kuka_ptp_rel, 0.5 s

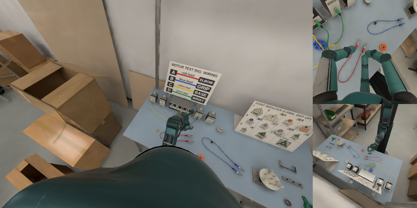R joints 0 -2 120 -16 -71 153, 452 -106 205, 14 -54 -83, -97 -24 0, 18, tips 0 -35 152, 7 4 152, -7 4 152. Torso joints 789. Base. Camera 101 21 895, 57 17 -81, 29 -96 0

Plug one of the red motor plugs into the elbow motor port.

PTP_REL {A1 -0.01, A2 -0.07, A3 -0.34, A4 -0.05, A5 0.39, A6 0.13}
GRIP(15.5)
SET_torso({t1 -43.4})
